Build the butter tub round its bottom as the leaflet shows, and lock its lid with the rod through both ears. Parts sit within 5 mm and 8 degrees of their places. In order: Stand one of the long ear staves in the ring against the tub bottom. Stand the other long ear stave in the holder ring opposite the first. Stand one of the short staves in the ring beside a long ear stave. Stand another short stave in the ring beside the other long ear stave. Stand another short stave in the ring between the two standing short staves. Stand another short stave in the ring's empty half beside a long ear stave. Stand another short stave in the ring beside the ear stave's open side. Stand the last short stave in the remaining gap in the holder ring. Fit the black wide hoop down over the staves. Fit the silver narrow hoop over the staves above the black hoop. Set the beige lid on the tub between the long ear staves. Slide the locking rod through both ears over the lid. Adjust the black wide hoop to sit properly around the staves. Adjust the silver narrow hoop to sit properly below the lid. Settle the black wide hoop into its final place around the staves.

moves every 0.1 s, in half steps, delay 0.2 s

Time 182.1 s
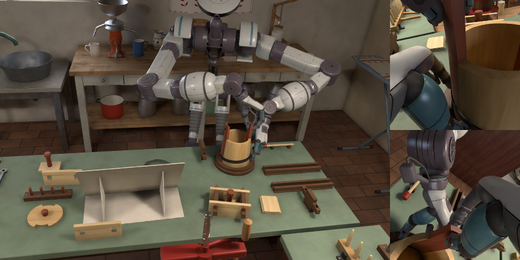C532 R584718618504598483599499516005t522542653i531568654m506567653e455692656 L586760619460591489482504598047t521488653i522396655m509446593e699680707

L490496499t510498500i503502500
R498508500 L494498499t510499500
R498506500 L498498500t509498500i503502501
R498504498 L502498500t508502500i503499501
L506498501t506499500i501501501
R498502500 L516498502t505503500i501497500
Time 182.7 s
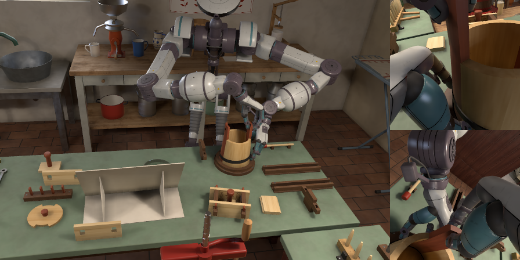C532 R584717618504598483599499516005t522543653i531568654m506567653e455692657 L587760619459591489483505598047t524489653i523396655m509446593e699679708

R500502500 L522496504t502504500i500496500
L520498502t499504501i499496500
Lt494503500i498497499
Lt493501500i497499499
hold
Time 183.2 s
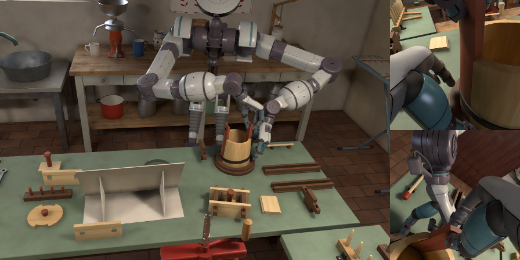C532 R584717618504598483599499516005t522542653i531568654m506567654e455692656 L591760620459590489483505598054t528493654i524391655m509446593e701678712

Li499500500
Rt502518494i499490496m500496498
Rt500502500i500499500m500499500
Rt500499500i500501500m500501500
hold
Rt500500499i500501500m500501500
